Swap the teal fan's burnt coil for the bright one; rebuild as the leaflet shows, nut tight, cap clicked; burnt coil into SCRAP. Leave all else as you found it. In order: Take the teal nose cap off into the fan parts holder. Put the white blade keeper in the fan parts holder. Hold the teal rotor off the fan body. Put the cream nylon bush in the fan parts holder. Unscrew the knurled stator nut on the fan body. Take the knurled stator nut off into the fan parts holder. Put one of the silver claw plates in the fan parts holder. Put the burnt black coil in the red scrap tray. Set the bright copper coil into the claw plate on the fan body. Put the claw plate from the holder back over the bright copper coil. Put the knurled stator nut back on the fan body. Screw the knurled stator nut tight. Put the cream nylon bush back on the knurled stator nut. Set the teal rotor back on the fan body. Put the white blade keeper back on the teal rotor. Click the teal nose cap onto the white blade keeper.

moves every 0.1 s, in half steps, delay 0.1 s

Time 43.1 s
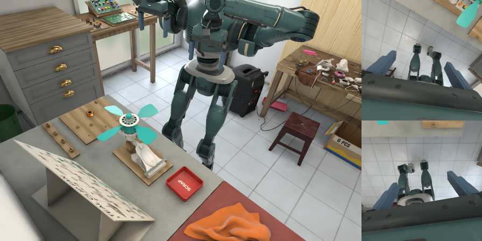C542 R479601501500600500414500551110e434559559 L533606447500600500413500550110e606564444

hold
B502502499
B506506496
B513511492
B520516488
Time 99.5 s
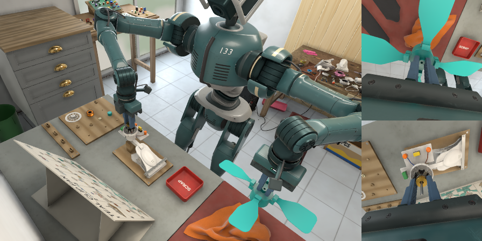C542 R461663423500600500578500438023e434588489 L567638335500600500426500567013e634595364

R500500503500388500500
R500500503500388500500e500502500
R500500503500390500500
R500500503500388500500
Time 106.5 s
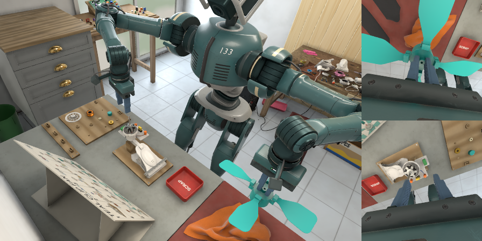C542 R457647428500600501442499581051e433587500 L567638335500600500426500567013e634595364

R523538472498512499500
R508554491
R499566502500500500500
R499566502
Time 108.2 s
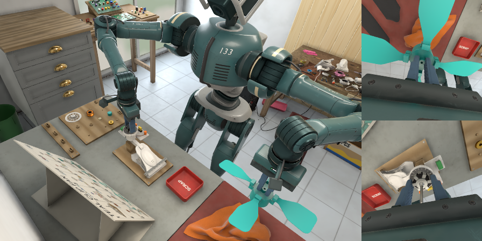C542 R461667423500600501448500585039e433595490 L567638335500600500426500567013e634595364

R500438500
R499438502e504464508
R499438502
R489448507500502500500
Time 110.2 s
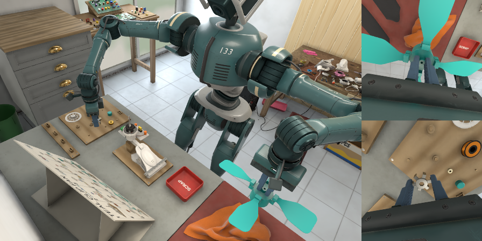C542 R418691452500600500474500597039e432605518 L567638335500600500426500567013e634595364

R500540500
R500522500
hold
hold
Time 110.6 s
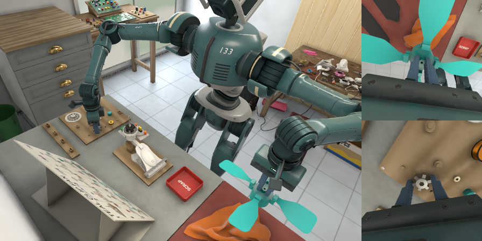C542 R417700452501600500478500598039e431609515 L567638335500600500426500567013e634595364

hold
R500502500500500500512
hold
hold
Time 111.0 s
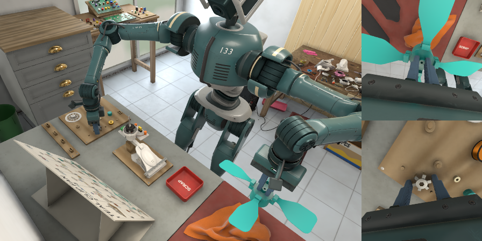C542 R417701452500600500478500598049e432609515 L567638335500600500426500567013e634595364

hold
R500490500
R500476500
R501450498500498500500
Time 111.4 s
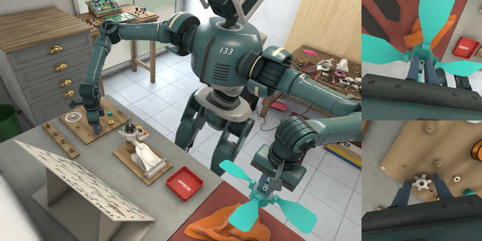C542 R417699452500600500478500598051e432609515 L567638335500600500426500567013e634595364

R507418495500492500500
R516398490500488500500
R528394484500488500500
R539400475500488500500e501458498
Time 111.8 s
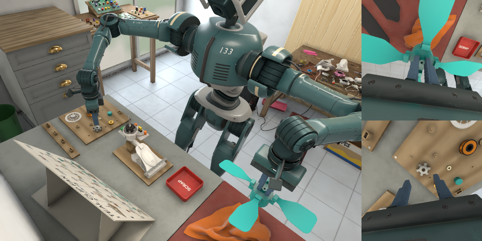C542 R421678450500600500471500596051e432601520 L567638335500600500426500567013e634595364

R549406468501488498500 Le503496503
R560412461503488500500
R569420456500488500500
R575434452500486500500 L500502500500500500500
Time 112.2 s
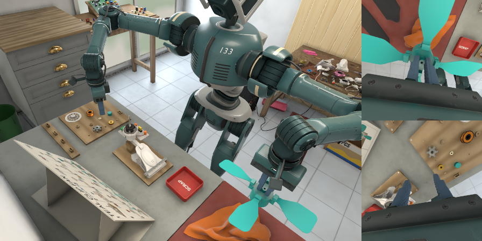C542 R431661443500600500463500593051e432594517 L567638335500600500426500567013e634594364

R580440449501486498500 L500500500
R585450446501488498500
R588462443500488500500
R581480447500488500500
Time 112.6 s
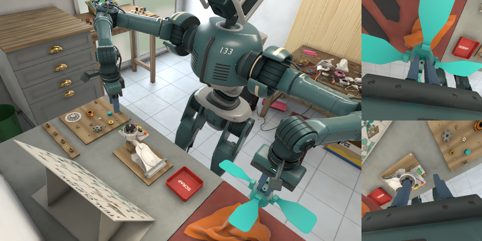C542 R451648430500600500453499589051e433587501 L567638335500600500426500567013e634595364

R568502457498488499500
R545534473500490497500
R519566487
R503582497e497534487
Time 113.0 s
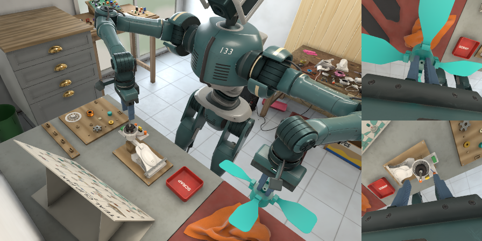C542 R461652423500600501448500585051e434587493 L567638335500600500426500567013e634595364

R499580502e497532495
R500558500e498520496
R500526500e500510497
R500504500
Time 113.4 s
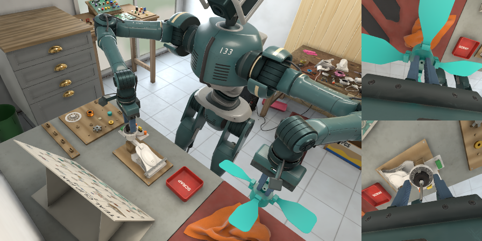C542 R461667423500600501448500585051e433594490 L567638335500600500426500567013e634595364

hold
hold
R500500500500500500460
R500500500500500500460
R500500500500500500460
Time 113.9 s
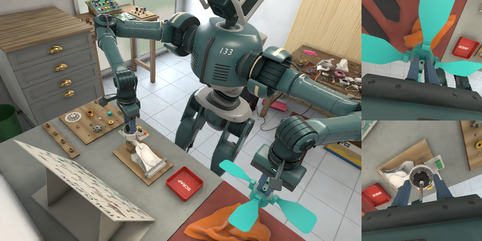C542 R461667423500600500448500585042e433594490 L567638335500600500426500567013e634595364

R500500500500500500460
R500500500500500500466
hold
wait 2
R500474500
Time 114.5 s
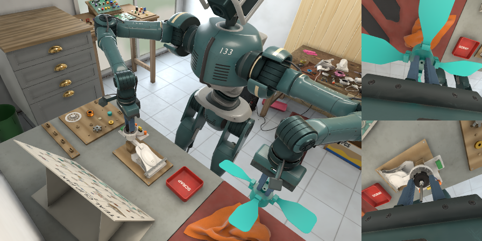C542 R461667423500600500448500585033e433594490 L567638335500600500426500567013e634595364

R500448500
R500434500
R500434500
R500434500
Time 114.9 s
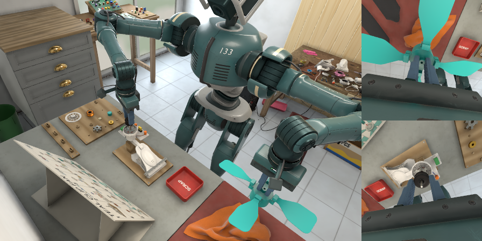C542 R461656423500600500448500585033e434590491 L567638335500600500426500567013e634595364

R503436497
R519452487500498500500
R537472473500494500500e515476463
R561492457500492500500
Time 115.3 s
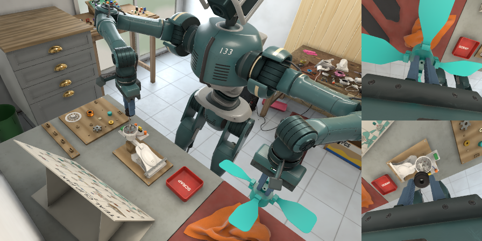C542 R464644421500600500447500585033e435585491 L567638335500600500426500567013e634595364

R575508445500492500500
R582520443500492500500
R581526442500492500500
R579532443497492500500
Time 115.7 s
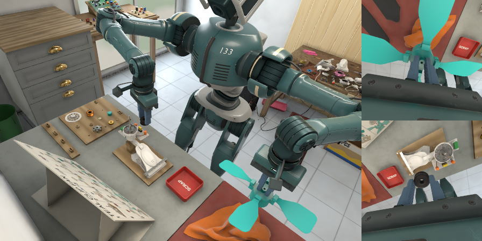C542 R480646409500600501442499581033e441583475 L567638335500600500426500567013e634595364

R578538445497492500500
R577544446500490500500
R574548447500492500500e558520429
R572552450498492499500
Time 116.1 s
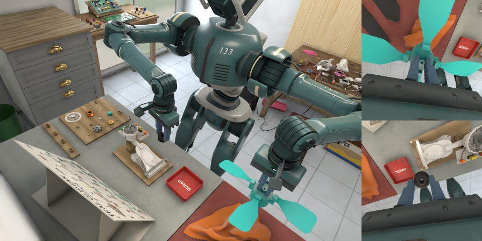C542 R497655397500600501436499577033e451588458 L567638335500600500426500567013e634595364

R569556450498492499500
R563564454498492499500
R558572457497492500500
R548580467497492500500
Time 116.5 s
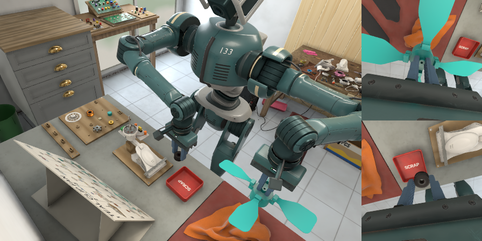C542 R511668387500600501432500573033e464595444 L567638335500600500426500567013e634595364

R537584473498492499500
R521574484500492500500
R509556492499492502500
R503530497
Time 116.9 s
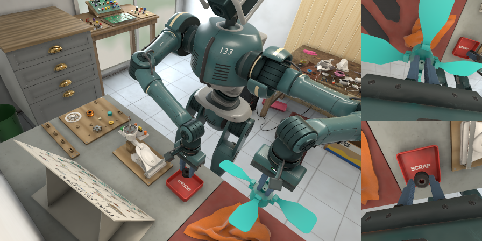C542 R518684382500600501428499569033e474606438 L567638335500600500426500567013e634595364

hold
hold
hold
hold
R495516496
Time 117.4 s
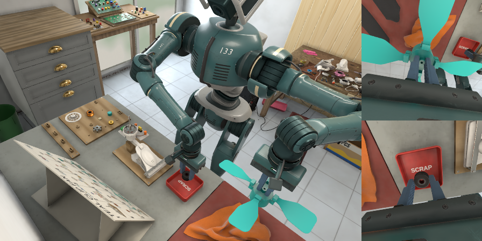C542 R518687382500600500427500568033e475608438 L567638335500600500426500567013e634595364

R491534492
R494542495
R498540499
R500536500
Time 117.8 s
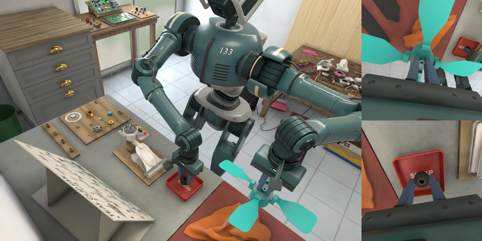C542 R517694381500600500427500568033e477612438 L567638335500600500426500567013e634595364

R500532500
R500518500
R500506500
hold
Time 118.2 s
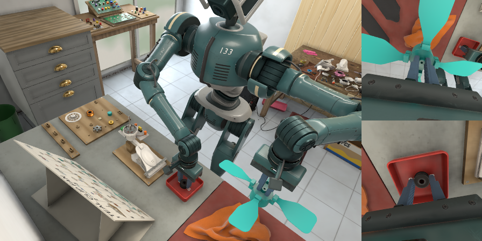C542 R517699381500600500427500568033e478616438 L567638335500600500426500567013e634595364

hold
R500500500500500500517
hold
hold
hold
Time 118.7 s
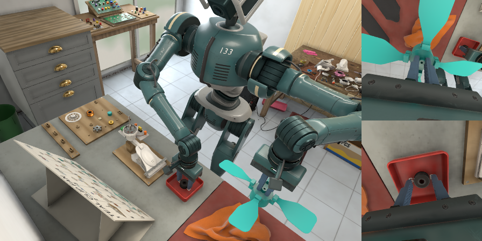C542 R517699381500600500427500568048e478616438 L567638335500600500426500567013e634595364

R500496500
R500472500
R499442502500502500500
R493414505500508500500
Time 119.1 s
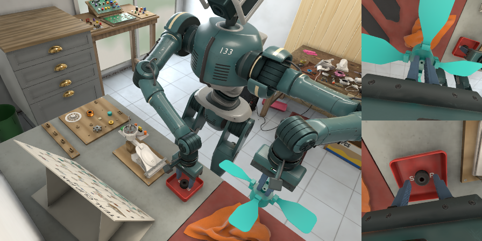C542 R517695381500600500427500568050e478615438 L567638335500600500426500567013e634595364

R488400511501516498500
R476396520501520498500
R465400531500522500500
R452410541502522501500
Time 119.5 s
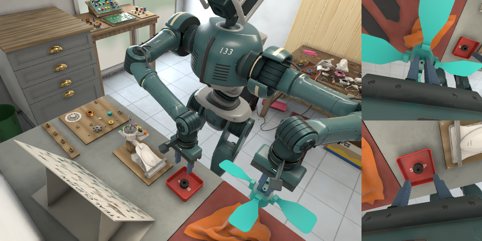C542 R513674384500600500436500576050e470602440 L567638335500600500426500567013e634595364

R444418547503520500500
R434428552501520498500
R428436557501520498500e437452568
R423446563503522500500
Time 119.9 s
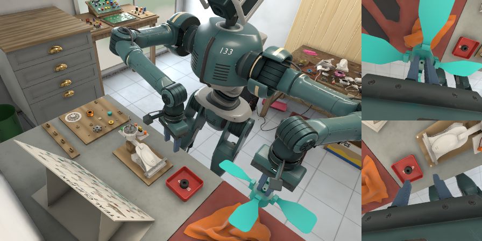C542 R501656394500600499448501586050e457590451 L567638335500600500426500567013e634595364

R421454565502522501500
R419462568502520501500
R418468570503520500500
R415474570501520498500
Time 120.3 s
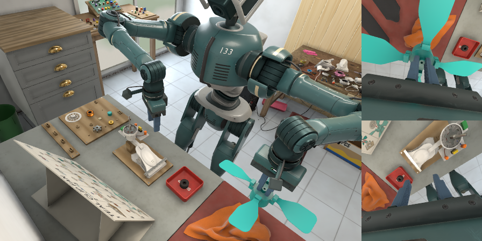C542 R484646409500600500462500593050e444583468 L567638335500600500426500567013e634595364

R412480570500522500500
R414488572502522501500e470496597
R414492572502520501500e476500599
R414496572502520501500e483508594
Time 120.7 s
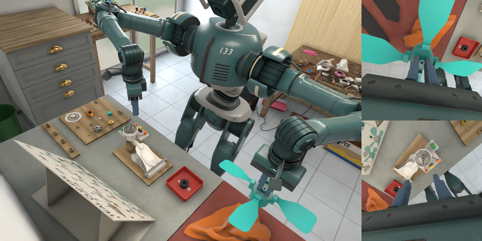C542 R463642426500600499479501598050e434582495 L567638335500600500426500567013e634595364

R414502572502520501500e488514594
R414506572500520500500e494518593
R414512572500520500500e499524587
R414518572502522501500e504524581
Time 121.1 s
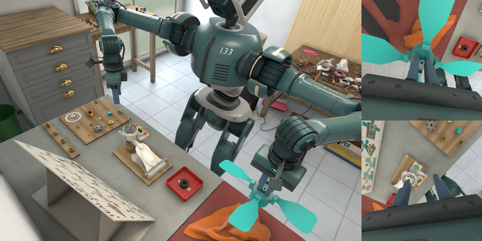C542 R444644442500600499494501600050e433586516 L567638335500600500426500567013e634595364

R413524569502522501500e508526573
R417528567500520500500e511524568
R419536568500520500500
R420544567502522501500
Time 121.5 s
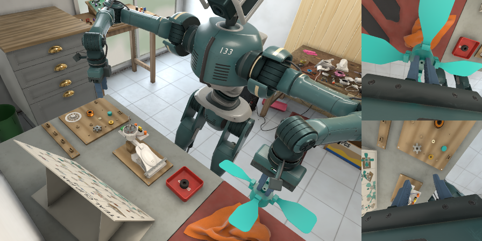C542 R428649455500600500508500600050e434590528 L567638335500600500426500567013e634595364

R423550563502522501500
R427560559500520500500
R432568555500520500500
R440578549500520503500
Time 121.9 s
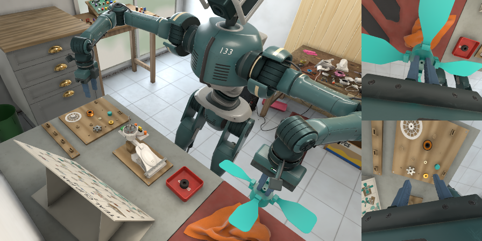C542 R411663470501600500526500597050e437598539 L567638335500600500426500567013e634595364

R448588542500520503500
R459596534500522500500e498516493
R470598524500522500500e493514484
R483584512499520502500
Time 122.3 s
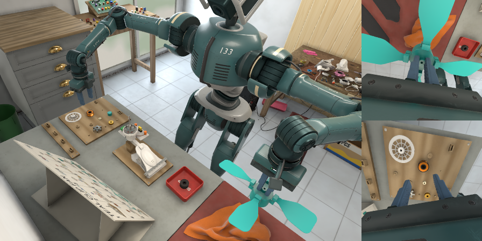C542 R402680478501600500539499592050e437601539 L567638335500600500426500567013e634595364

R493564505499518502500
R499536502500512500500
hold
hold
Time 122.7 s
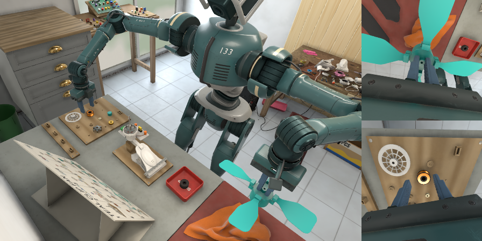C542 R400692479501600500549499587050e436604535 L567638335500600500426500567013e634595364

hold
hold
R507506501
R512512502
R509520502
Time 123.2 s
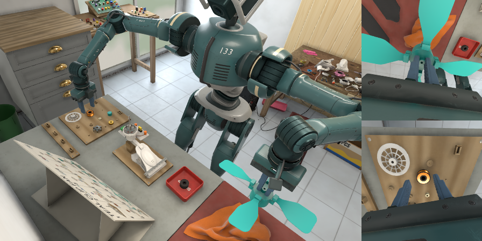C542 R402693479500600500549500587050e436604536 L567638335500600500426500567013e634595364

R504526501
R502528501
R500526500
R500516500
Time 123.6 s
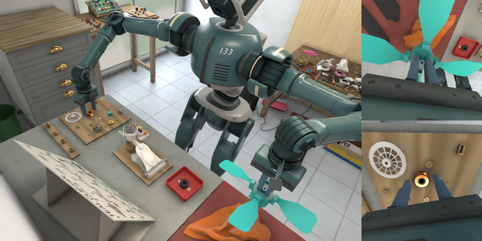C542 R402699479501600500549499587050e435606534 L567638335500600500426500567013e634595364

R500504500499500502500
R500500500
hold
R500500500500500500460
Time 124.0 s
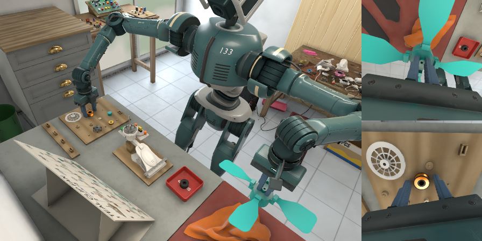C542 R402699479500600500549500587050e435606534 L567638335500600500426500567013e634595364

R500500500500500500460
R500500500500500500460
R500500500500500500462
hold
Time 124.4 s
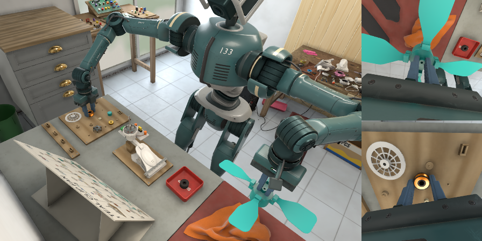C542 R402699479500600500549500587035e435606534 L567638335500600500426500567013e634595364

hold
R500498500
R500488500
R500472500500498500500
R503444497500488500500
R508420491500478500500
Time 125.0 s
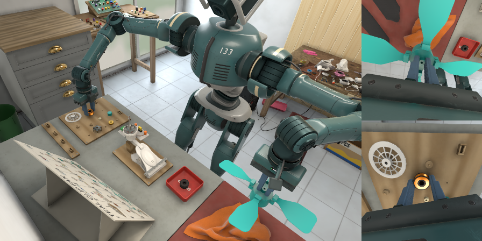C542 R402697479500600500548500588034e436605535 L567638335500600500426500567013e634595364

R519408482500474500500
R530404473501472498500
R539408465501470498500e501472498
R547418455501472498500
